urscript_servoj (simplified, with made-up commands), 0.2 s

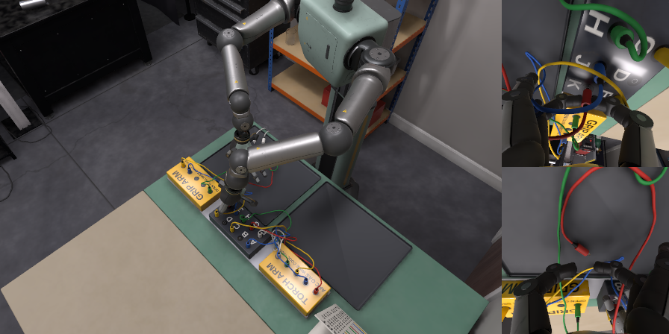R joints 84 -4 -97 72 -71 -10 49, 549 136 55, 16 15 -98, -44 90 7, 23, tips 0 -21 129, 23 102 129, 0 19 131, -23 103 129. L joints 90 37 -103 65 -66 15 -28, 664 263 70, 8 -25 -97, 86 51 -5, 8, tips 0 15 129, 23 -77 145, 0 -10 131, -23 -78 145. Torso joints 807. Base. Camera 914 938 1271, -27 -52 -81, -88 47 -1
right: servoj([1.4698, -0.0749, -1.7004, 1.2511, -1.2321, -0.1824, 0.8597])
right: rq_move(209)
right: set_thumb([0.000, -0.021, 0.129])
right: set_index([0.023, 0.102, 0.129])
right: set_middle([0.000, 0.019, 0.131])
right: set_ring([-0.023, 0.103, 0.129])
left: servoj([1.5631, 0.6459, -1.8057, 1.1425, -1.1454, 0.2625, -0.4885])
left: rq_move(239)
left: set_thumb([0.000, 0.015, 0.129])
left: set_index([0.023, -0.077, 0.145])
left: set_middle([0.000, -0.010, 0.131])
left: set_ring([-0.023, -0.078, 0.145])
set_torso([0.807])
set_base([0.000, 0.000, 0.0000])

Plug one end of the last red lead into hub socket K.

right: servoj([1.4699, -0.0755, -1.7006, 1.2491, -1.2320, -0.1815, 0.8587])
right: set_index([0.023, 0.102, 0.130])
right: set_ring([-0.023, 0.102, 0.129])
left: servoj([1.5592, 0.6439, -1.8075, 1.1394, -1.1446, 0.2644, -0.4904])
left: rq_move(255)
left: set_thumb([0.000, -0.003, 0.116])
left: set_middle([0.000, 0.019, 0.108])
set_base([0.000, 0.000, -0.0005])
